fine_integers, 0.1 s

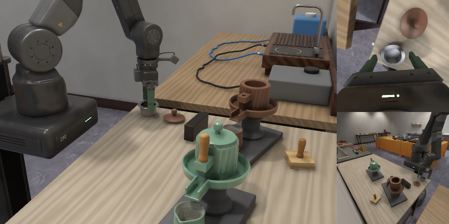R 295 238 845, 0 0 -100, 53 -85 0, 91. Base. Camera 740 -809 1310, -31 86 -40, 94 34 1
29541,23763,84543,-30181,-8672,10,9148,0,0,0

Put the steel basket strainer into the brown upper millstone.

29544,23728,84555,-30179,-8672,6,5148,-14,-16,0
